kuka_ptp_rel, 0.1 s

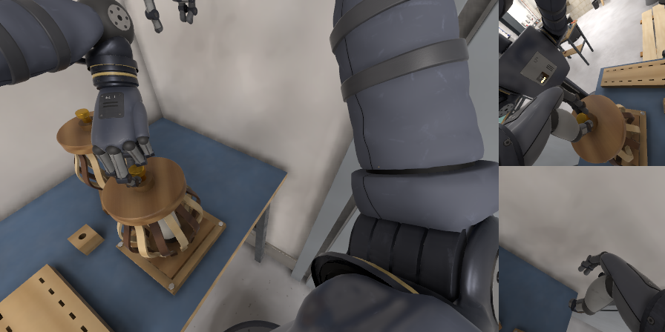R joints 138 18 -124 64 -81 107 -82, 596 -237 453, 0 0 -100, 33 -94 0, 58, tips 15 10 125, 24 83 126, 6 84 126, -10 40 66, -22 39 59. L joints 117 -9 -112 59 146 -115 -145, 443 -44 282, 0 0 -100, 87 -49 0, 17, tips 21 -31 124, 23 -60 124, 6 -67 125, -10 -43 56, -22 -42 50. Torso joints 659. Base. Camera 113 -48 570, 53 -42 -73, -62 -79 0

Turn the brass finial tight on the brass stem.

R: PTP_REL {A1 -0.06, A2 -0.09, A3 0.00, A4 -0.08, A5 0.00, A6 0.01, A7 0.01}
R: GRIP(58.8)
L: PTP_REL {A1 -1.13, A2 0.94, A3 1.75, A4 0.07, A5 -0.43, A6 0.13, A7 3.60}
L: GRIP(25.1)
L: SET_thumb({thumb_x -1.1, thumb_y 3.8, thumb_z 0.2})
L: SET_index({index_x 0.2, index_y -5.1, index_z 0.2})
L: SET_middle({middle_x 0.0, middle_y -1.8, middle_z 0.0})
L: SET_ring({ring_x 0.0, ring_y 0.6, ring_z 1.0})
